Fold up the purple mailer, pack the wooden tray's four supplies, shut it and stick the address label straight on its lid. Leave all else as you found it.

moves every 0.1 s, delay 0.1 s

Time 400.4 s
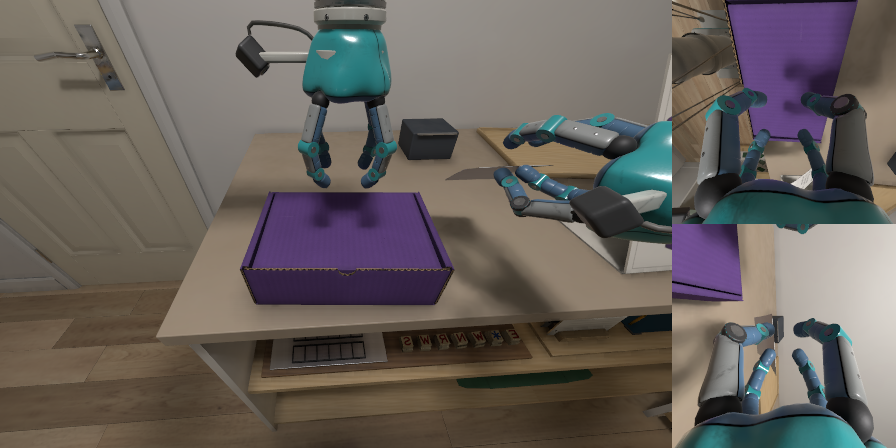C542 R546528307464520591566437540033t500477623i523500623m500523623r476500624e634498257 L506534314500600490429507570053t500533623i533500623m500467623r467500623e440460297 E500541

R469502493503499502500e475527515 L503493514497500500500
R469502493503499501500e475527512
R469503491502499501500e474526510
R469502491502499502500e473525508 L500498499
R470501490502499502500e472524507
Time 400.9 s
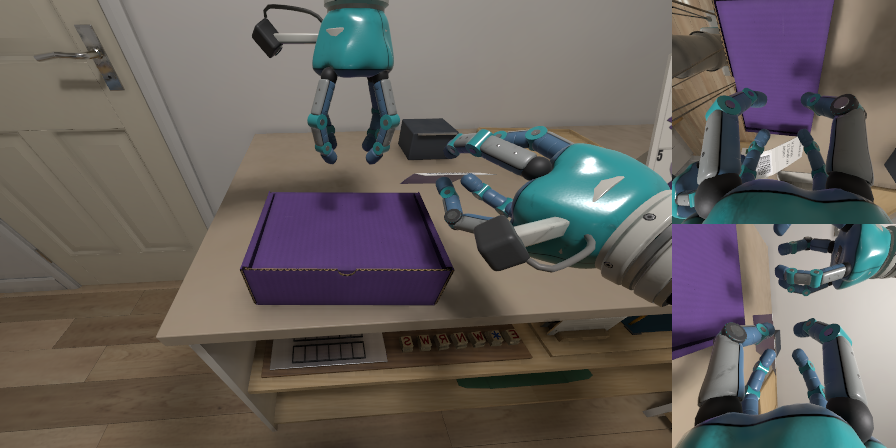C542 R531530304462515591567437539033t500477623i523500623m500523623r477500623e623510263 L507532319500599486429510570053t500533623i533500623m500467623r467500623e443461297 E500541

R470502489502499501500e472523505 L500499500
R470501488502498501500e472522503
R471500487502498502500e472520502
R471500486502499502500e471519501
R473500487502499501500e472516499
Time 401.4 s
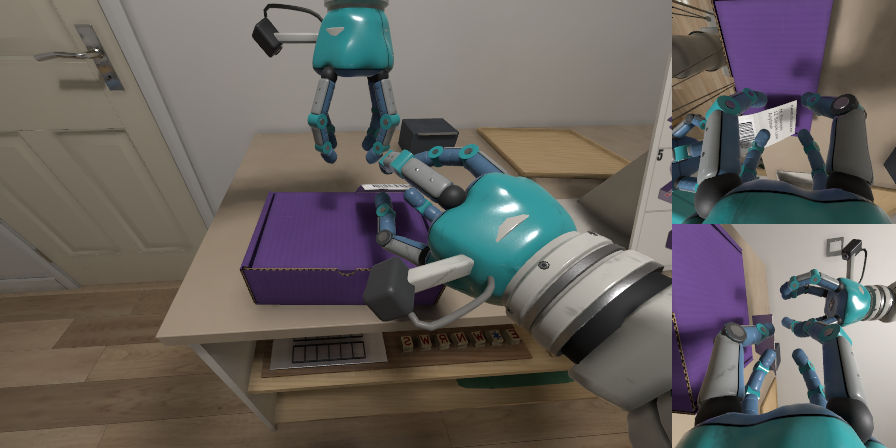C542 R515531298459510591568438538033t500477623i523500623m500523623r477500623e607522265 L507532319500599486429510570053t500533623i533500623m500467623r467500623e443461297 E500541

R483499491r501500500e483510499
hold
hold
R500499500
hold
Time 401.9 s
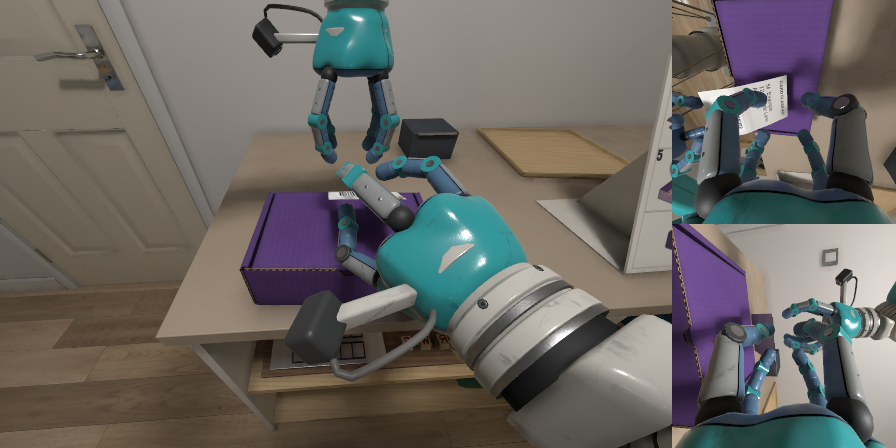C542 R508531294458508591569438537033t500477623i523500623m500523623r477500623e600526265 L507532319500599486429510570053t500533623i533500623m500467623r467500623e443461297 E500541

Rr500500501
hold
R500501500501501500500
R499506502504502500500
R498511504506502499500 L500501499499500500500
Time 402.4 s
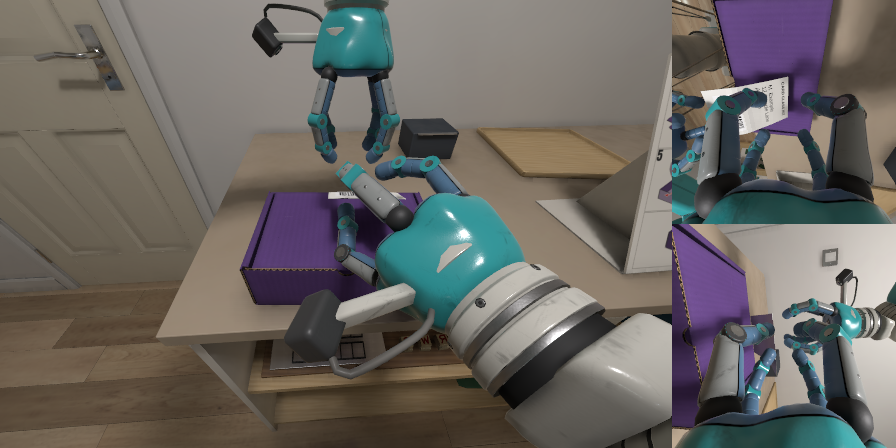C542 R508532295459507591569437536033t500477623i523500623m500523623r477500624e599527264 L507532319500599486429510570053t500533623i533500623m500467623r467500623e443461297 E500541

R497513505506503498500r499500499 L502507498498500500500
R497512505504503498500 L503513498497500500500
R499511503e496502500 L503515498497500500500
R500511501498500500500 L503514498497500500500
R500511500496500500500 L504514497497500500500
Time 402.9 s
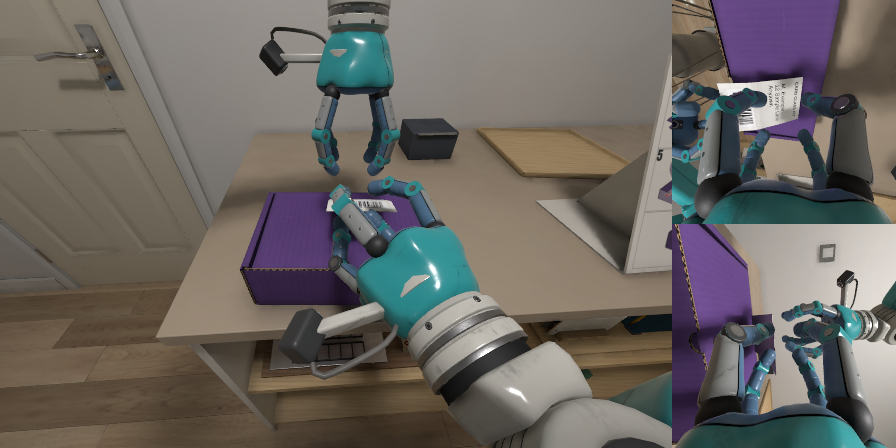C542 R507538297463502593569433529033t500477623i523500623m500523623r477500623e597529263 L508537319500598482429513570053t500533623i533500623m500467623r467500623e445465297 E500541

R500510500496500500500 L504514497497500500500
R500509500496500500500 L503514498497500500500
R500508501496500500500 L502512499497500500500
R500504500 L502506499
Rr501500500 L501501499
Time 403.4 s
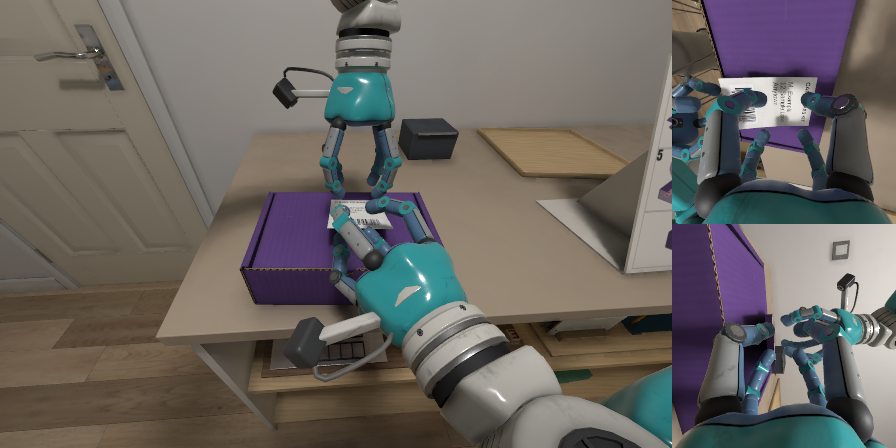C542 R507544298463508592569436533033t500477623i523500623m500523623r476500623e597530262 L510544318500597476429517569053t500533623i533500623m500467623r467500623e449472296 E500541

R500499499
hold
hold
L500504498
L501512497
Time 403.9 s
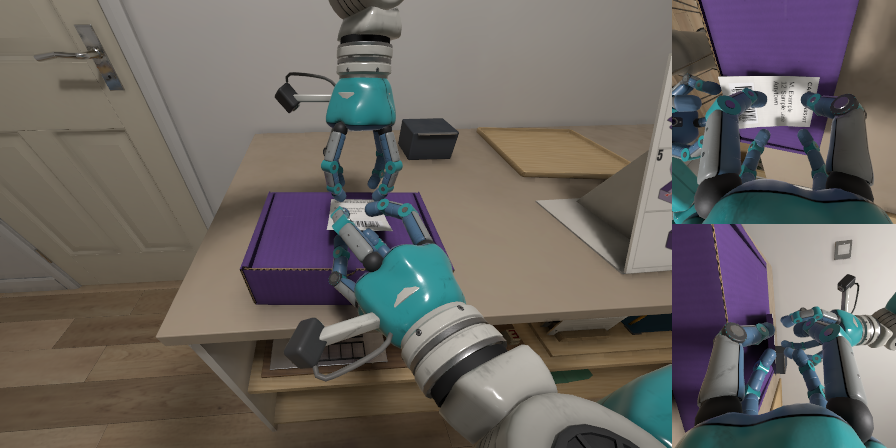C542 R507544298463509592569436534033t500477623i523500623m500523623r477500623e597530262 L510545318500597476429517569053t500533623i533500623m500467623r467500623e450472296 E500541

Rr500500501 L501515496
L500512498501500500500
L499509498502500500500
L500508498503500500500
L500507499507500500500
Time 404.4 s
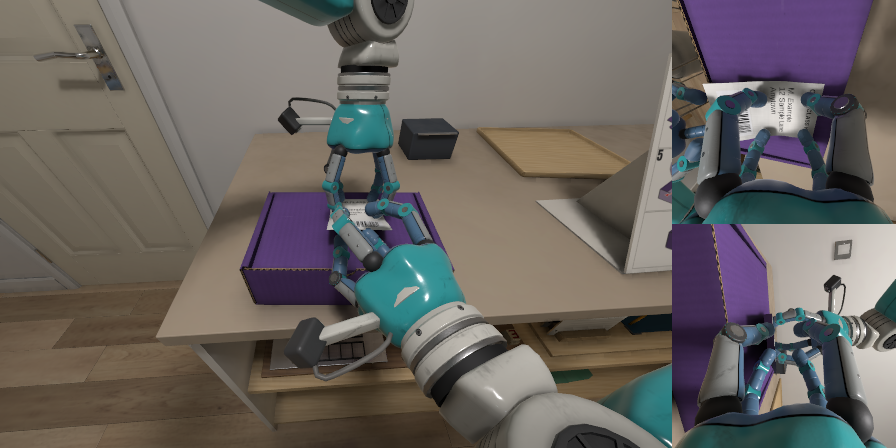C542 R507544298463509592569436534033t500477623i523500623m500523623r477500624e597530262 L510552317500597477429516569053t500533623i533500623m500467623r467500623e450476295 E500541

Rr501500499 L499507498511500500500
L499506497514500500500
Rr500500499 L499506497515500501500t500501501r498500501
L499505498511500501500r497500501
L499505499r497500501
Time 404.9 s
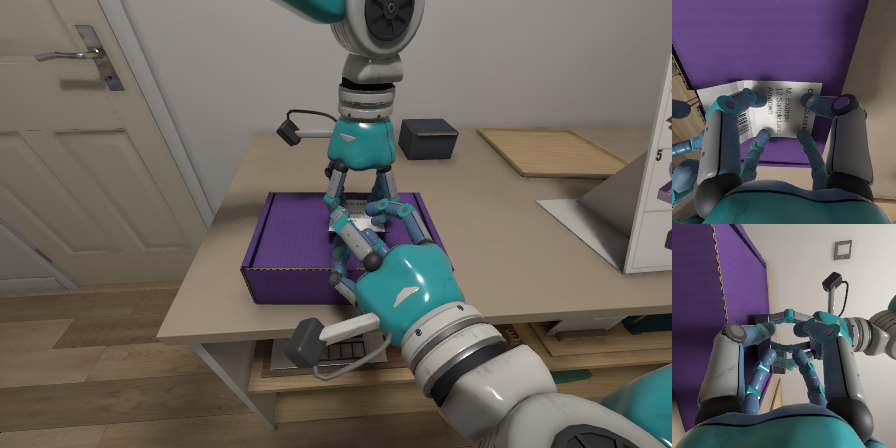C542 R507544298463509592569436534033t500477623i523500623m500523623r477500623e597530262 L511554317500600500429500571053t500533623i533500623m500467623r468500623e447469297 E500541

L499504500501500500500
Lr497500501
hold
R511495499e511494502
R528490497500499500500e529485500
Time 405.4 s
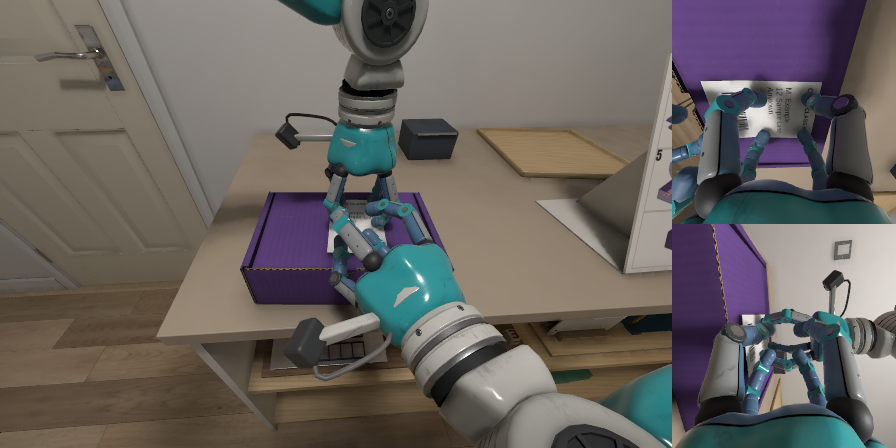C542 R507544298463509592569436534033t500477623i523500623m500523623r477500623e597530262 L511554317501600502429499571053t500533623i533500623m500467623r468500623e447469297 E500541

R541488499500498500500e542477498 L499504500
R544488503500498500500e546472496 Lr496500501
R544489507501498500500e545469495 L499504498
R543490509501498500500e542466493 L499504495
R543491510500498500500e540463490 L499503493
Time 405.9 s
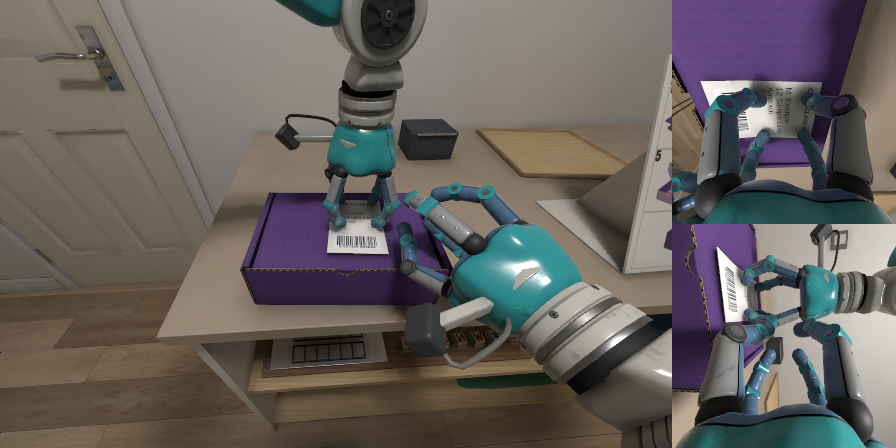C542 R526539299460509591568436536033t500477623i523500623m500523623r477500623e617518261 L511554316501600502429499571053t500533623i533500623m500467623r468500623e447469297 E500541

R543490510500498500500e537460488 L499503491
R544490509500498500500e535458485 L499503492r498500501
R544490509500498500500e530459482 L500503494i502500501m500498501
R531492507e520471486 Li503500501r501500501
R514495503 Lm500497501r502500501
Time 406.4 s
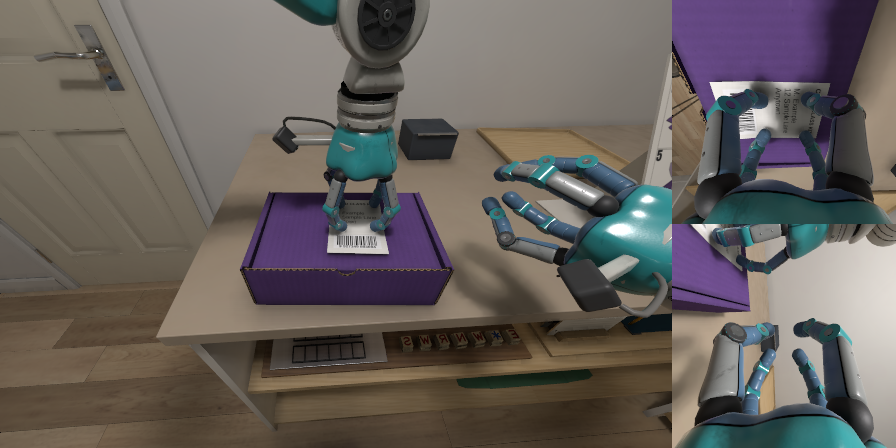C542 R551534305457509590566436538033t500477623i523500623m500523623r477500623e638494252 L511554314501600503429498570051t500533623i531500623m500469623r464500623e446468297 E500541

Li503500501
R500499500 Li504500501m500496501r503500501
Lr503500500
L499503495m500496501r504500500
L499504491
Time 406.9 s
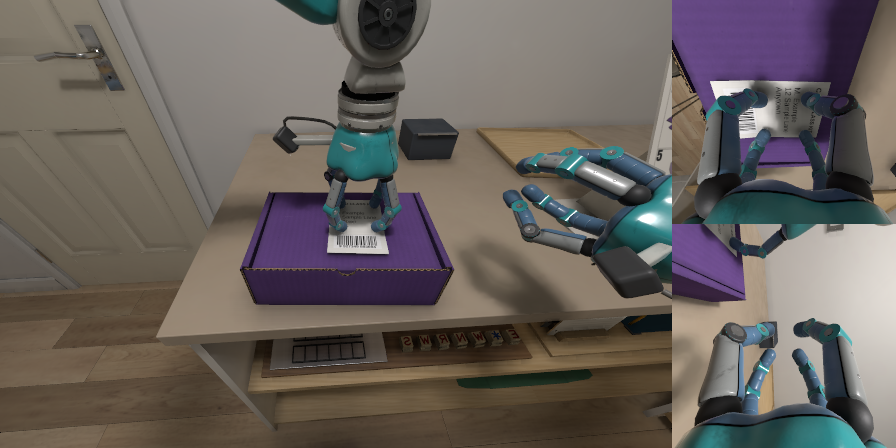C542 R553534305457509590566436539033t500477623i523500623m500523623r477500623e639493252 L511554314501600503429498570052t500533623i532500623m500468623r464500624e446468297 E500541

L499504488i504500501r504500500
L499504487r504500500
L499504488m500496501
L499504488
L500504487500500501500
